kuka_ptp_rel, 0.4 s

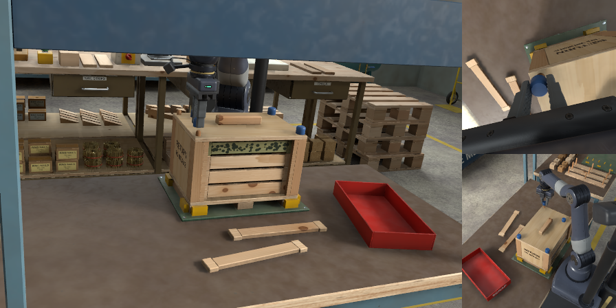R joints 32 28 73 0 79 -123, 458 -252 266, 0 0 -100, -100 -1 0, 26. Torso joints 481. Base. Camera 1649 -642 635, -87 36 -34, 35 93 10

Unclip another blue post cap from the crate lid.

PTP_REL {A1 -2.14, A2 -5.40, A3 7.87, A4 0.00, A5 -2.46, A6 2.14}
GRIP(13.9)
